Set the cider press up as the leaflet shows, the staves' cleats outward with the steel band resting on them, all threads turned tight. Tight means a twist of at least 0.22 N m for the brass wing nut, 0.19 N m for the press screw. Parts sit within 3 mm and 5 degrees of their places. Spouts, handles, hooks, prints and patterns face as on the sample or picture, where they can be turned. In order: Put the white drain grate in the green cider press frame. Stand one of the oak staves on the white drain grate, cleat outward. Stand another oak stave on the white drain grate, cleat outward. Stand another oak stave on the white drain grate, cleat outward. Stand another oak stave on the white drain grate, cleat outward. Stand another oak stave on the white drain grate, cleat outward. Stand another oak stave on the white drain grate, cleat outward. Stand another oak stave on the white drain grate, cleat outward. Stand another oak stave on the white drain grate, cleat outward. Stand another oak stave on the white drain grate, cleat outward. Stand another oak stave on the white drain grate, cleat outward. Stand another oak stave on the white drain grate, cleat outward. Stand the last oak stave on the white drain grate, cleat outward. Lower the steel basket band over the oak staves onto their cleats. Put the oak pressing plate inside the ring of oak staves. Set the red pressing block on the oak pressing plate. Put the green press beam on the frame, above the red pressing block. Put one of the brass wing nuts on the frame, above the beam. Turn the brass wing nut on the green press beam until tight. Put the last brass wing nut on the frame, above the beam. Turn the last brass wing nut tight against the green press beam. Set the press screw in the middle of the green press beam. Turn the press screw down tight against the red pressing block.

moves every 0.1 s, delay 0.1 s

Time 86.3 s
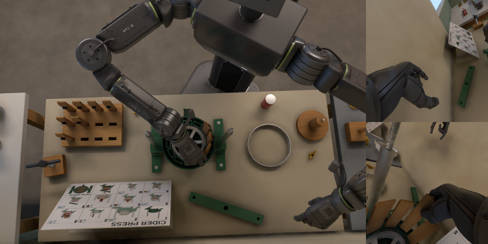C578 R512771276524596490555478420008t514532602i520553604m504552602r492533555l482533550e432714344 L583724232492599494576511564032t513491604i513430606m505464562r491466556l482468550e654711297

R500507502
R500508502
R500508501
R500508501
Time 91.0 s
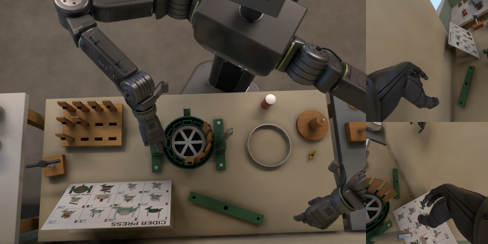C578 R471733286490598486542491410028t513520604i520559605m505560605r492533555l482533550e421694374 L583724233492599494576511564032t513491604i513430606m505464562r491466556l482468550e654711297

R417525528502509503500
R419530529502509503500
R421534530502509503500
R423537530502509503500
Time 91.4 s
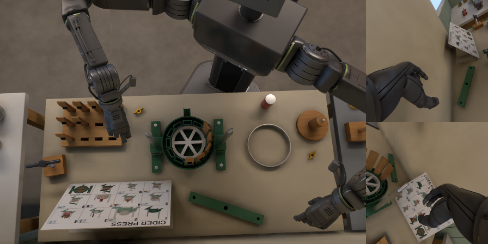C578 R445741294486598489533494406028t513520604i520559605m505560605r492533555l482533550e419701392 L583724233492599494576511564032t513491604i513430606m505464562r491466556l482468550e654711297

R425539530502509503500
R427542531502509503500
R428545531502509503500e506510526
R430548530502509503500e504509519
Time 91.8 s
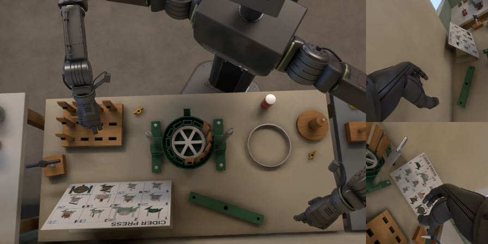C578 R420754303483598492524496403028t513520604i520559605m505560605r492533555l482533550e421707403 L583724233492599494576511564032t513491604i513430606m505464562r491466556l482468550e654711297

R432550529502510503500e502508511
R439554526502509503500e501509504
R449555522502509503500e500510498
R466551515e498508493
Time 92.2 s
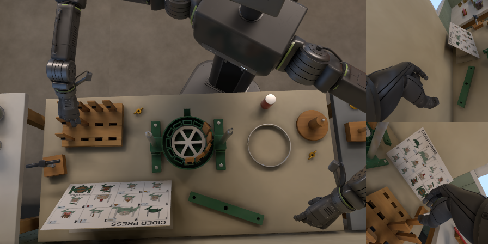C578 R399771312480598496514499401028t513520604i520559605m505560605r492533555l482533550e421709405 L583724233492599493576511564032t513491604i513430606m505464562r491466556l482468550e654711297

R482543509501504502500
R493529504
hold
hold
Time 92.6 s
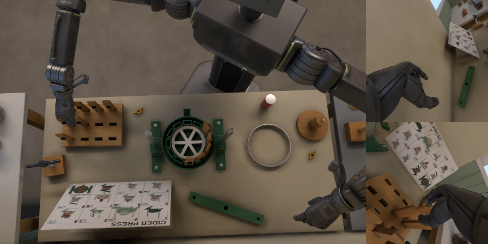C578 R395782314479598498511500401028t513520604i520559605m505560605r492533555l482533550e421711403 L583724233492599494576511564032t513491604i513430606m505464562r491466556l482468550e654711297

hold
hold
hold
R501509500
R502517500
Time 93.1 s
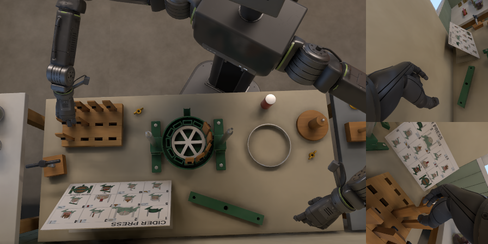C578 R395782314478598498510500401028t513520604i520559605m505560605r492533555l482533550e421712403 L583724233492599493576511564032t513491604i513430606m505464562r491466556l482468550e654711297

R501524500
R501527501500501500500
R501526501
R501524501
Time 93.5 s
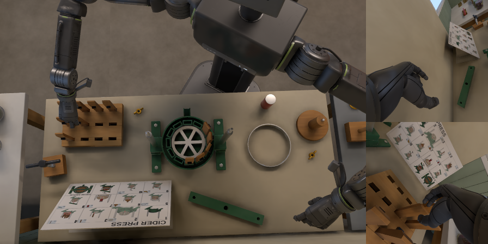C578 R395790314479598498510500400028t513520604i520559605m505560605r492533555l482533550e420714400 L583724233492599494576511564032t513491604i513430606m505464562r491466556l482468550e654711297

R500516501
hold
hold
hold
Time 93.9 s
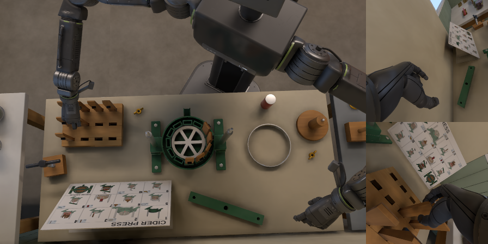C578 R395794314479598498510500400028t513520604i520559605m505560605r492533555l482533550e420715399 L583724233492599494576511564032t513491604i513430606m505464562r491466556l482468550e654711297

hold
Rt500503501i499498500m499498500
Rt501508499i499495499m499495498
Rt501509499
Rt501510498i499495499m499495498
Rt501508498i500495498m499495498
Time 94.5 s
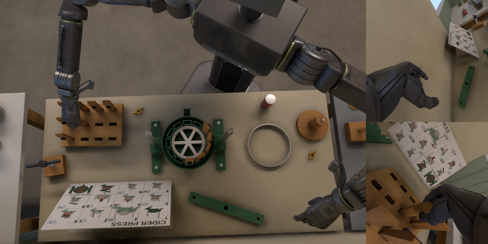C578 R395794314479598498510500400014t514528603i519554604m504555603r492533555l482533550e420715399 L583724233492599494576511564032t513491604i513430606m505464562r491466556l482468550e654711297

Rt501508498
Rt501507498i500495498m500496498
Rt500507498m500496498
Rt500507498
